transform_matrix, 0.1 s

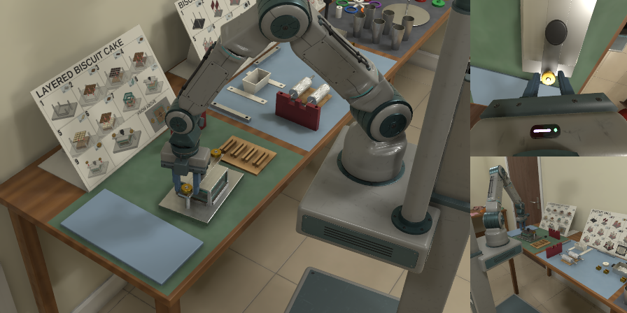R 459 215 885, 0 0 -100, -98 -20 0, 37. Base. Camera -145 1244 1982, 32 -70 -64, -91 -43 1
matrix: 0.204 -0.979 0.004 0.459 -0.979 -0.204 -0.002 0.215 0.003 -0.003 -1.000 0.885; gripper: 0.037
base: 0.000 0.000 0.000

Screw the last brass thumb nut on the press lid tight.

matrix: 0.627 -0.779 0.004 0.459 -0.779 -0.627 0.000 0.215 0.003 -0.003 -1.000 0.884
base: 0.000 0.000 0.001
